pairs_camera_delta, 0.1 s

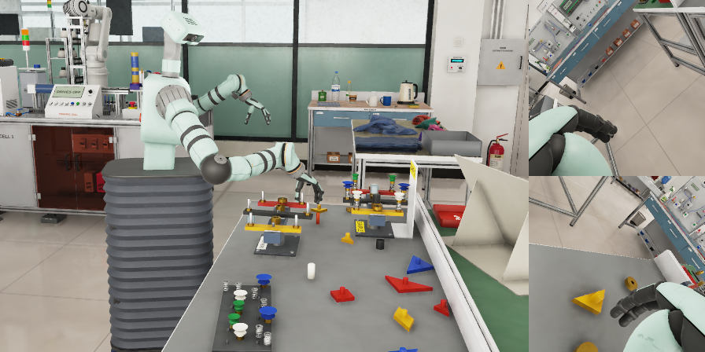R 151 88 1935, -1 97 23, 93 -8 37, 58, tips 13 4 104, 20 74 106, 5 75 105. L -32 -243 2528, -1 97 23, -100 -1 3, 81, tips 13 10 103, 18 -89 104, 3 -90 105. Base. Camera 1382, 1 -97 -23

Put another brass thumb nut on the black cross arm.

R: position x=+0 y=+3 z=-1 grip=-1 thumb thumb_x=+0 thumb_y=+3 thumb_z=+0 index index_x=+0 index_y=-1 index_z=+0 middle middle_x=+0 middle_y=-3 middle_z=+0 | L: rotation rx=+0.1 ry=+0.0 rz=+0.0 | base forward=+0 left=+0 turn_left=+0.0
